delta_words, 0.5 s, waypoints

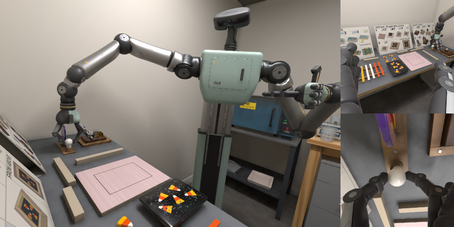R -447 282 694, 0 100 -1, 72 1 70, 26, tips 0 -23 145, 23 96 135, 0 20 146, -23 92 138. L 387 -7 520, -94 7 -32, -32 5 95, 126, tips 0 76 145, 23 -74 147, 0 -74 147, -23 -74 147. Base. Camera 338, 1 17 99, 100 -8 0

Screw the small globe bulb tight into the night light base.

R right 1 up 51 away 2 tipaway 0 close 15t500517494i500487509m500476491r500497502 L right 0 tipaway 0 B500500500
